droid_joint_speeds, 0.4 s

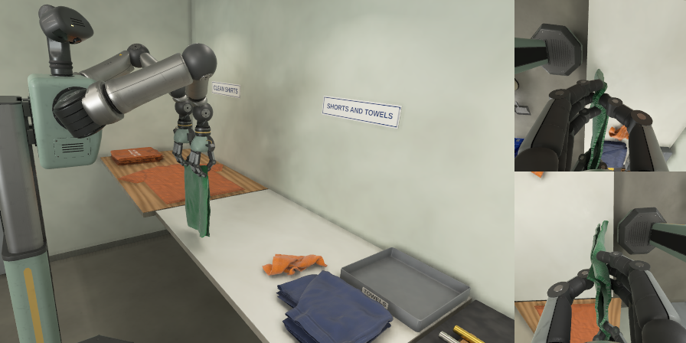R joints 120 24 -120 111 -66 20 -8, 488 -117 322, 0 -2 -100, -100 -3 0, 3, tips 0 -7 142, 23 4 145, 0 14 147, -23 8 145. L joints 122 14 -121 108 -59 22 3, 484 53 322, 1 0 -100, 100 2 1, 3, tips 0 7 143, 23 -5 145, 0 -14 147, -23 -4 144. Torso joints 864. Base. Camera -41 -1260 722, 54 79 -30, 83 -55 5

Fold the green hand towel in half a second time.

[0.01, 0.01, 0.00, 0.02, 0.00, -0.01, 0.01, 1.00, 0.000, 0.000, 0.000, 0.000, 0.000, 0.000, 0.000, 0.000, 0.000, 0.000, 0.000, 0.000, 0.01, 0.00, 0.01, 0.02, 0.00, -0.01, 0.01, 1.00, 0.000, 0.000, 0.000, 0.000, 0.000, 0.000, 0.000, 0.000, 0.000, 0.000, 0.000, 0.000, 0.000, 0.001, -0.001, 0.000]
